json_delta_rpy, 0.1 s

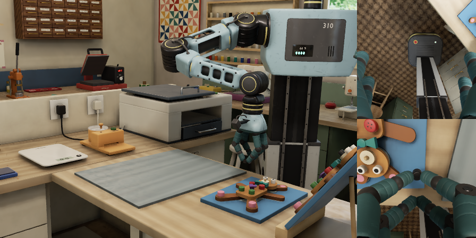R 371 -237 90, -1 0 -100, -65 -76 1, 7, tips 18 -11 131, 19 12 131, -19 6 130, -19 -6 130. L 397 112 400, 0 0 -100, 0 -100 0, 112, tips 19 66 131, 19 -66 131, -19 -66 131, -19 66 131. Base. Camera 1587 -414 455, -98 -3 -21, -3 100 2

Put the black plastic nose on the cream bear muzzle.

{"right": {"position": {"x": 11.4, "y": 10.3, "z": -3.2}, "rotation": {"roll": 0.0, "pitch": 0.0, "yaw": -0.3}, "grip": 0.00}}
